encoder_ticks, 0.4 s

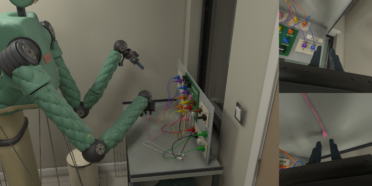R joints 32 14 -54 95 43 -70 -17, 706 161 56, 16 52 -84, -95 30 0, 23. L joints 15 -5 7 134 -10 -105 -2, 681 302 336, 65 14 -74, -21 98 0, 24. Torso joints 914. Base. Camera 501 -1434 983, 8 90 -44, 99 -10 -2
2408,2208,1428,3129,2542,1251,1850,23,2221,1991,2124,3569,1935,850,2029,24,914,0,0,2048

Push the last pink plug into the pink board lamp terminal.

2408,2203,1424,3117,2540,1257,1844,23,2221,1991,2124,3569,1935,850,2029,24,914,0,0,2048
